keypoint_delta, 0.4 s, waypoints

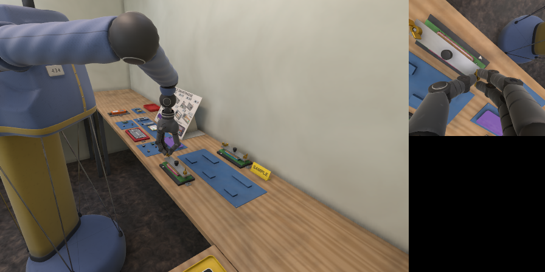R -157 536 998, -1 100 0, -94 -1 33, 0, tips 0 -12 176, 15 9 178, -15 8 178. Base. Camera 1422, 2 41 91, 100 -5 0

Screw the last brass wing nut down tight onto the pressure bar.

R503506500t500514494i500490496m500489495 B500500500
